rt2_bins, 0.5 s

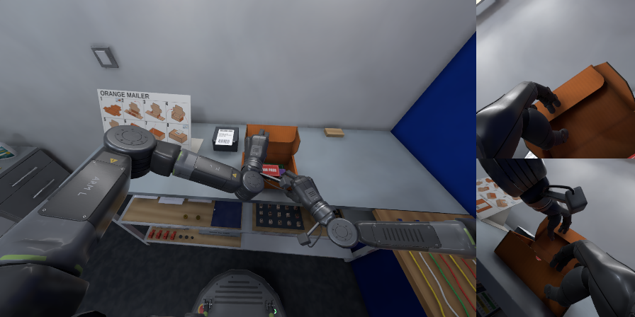R 417 -163 911, 66 32 -68, 61 30 73, 32, tips 15 24 124, 24 70 125, 6 70 125, -10 40 66, -21 39 60. L 549 -87 997, 80 -18 -57, -56 12 -82, 39, tips 15 -18 124, 24 -75 126, 6 -69 124, -10 -40 66, -22 -39 59. Base. Head 1 45. Camera 83 1 1403, 69 1 -72, 2 -100 0

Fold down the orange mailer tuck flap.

0 128 128 128 128 128 128 211 128 128 128 128 128 128 128 128 128 128 128 128 128 128 128 98 126 164 142 189 130 145 128 128 128 128 128 128 128 124 129 128 128 128 128 128 128 128 128 128 128 128
